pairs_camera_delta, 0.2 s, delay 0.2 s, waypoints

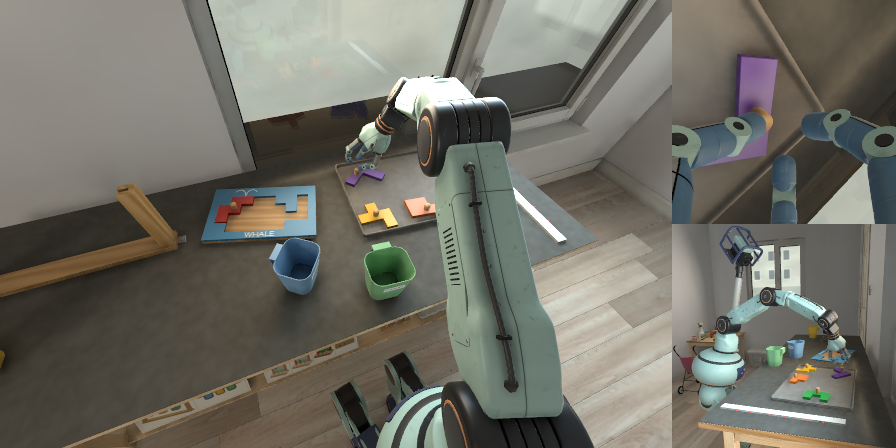R 68 -203 874, -42 44 79, -57 -81 15, 30, tips 0 -23 146, 20 11 146, -20 12 146. Base. Camera 636, 0 -62 -79

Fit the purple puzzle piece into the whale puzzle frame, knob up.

position x=+0 y=+1 z=+2 rotation rx=+0.1 ry=+0.6 rz=+0.4 grip=-1 thumb thumb_x=+0 thumb_y=+1 thumb_z=+0 index index_x=+0 index_y=+0 index_z=+0 middle middle_x=+1 middle_y=+0 middle_z=+0 | base forward=+0 left=+0 turn_left=+0.0
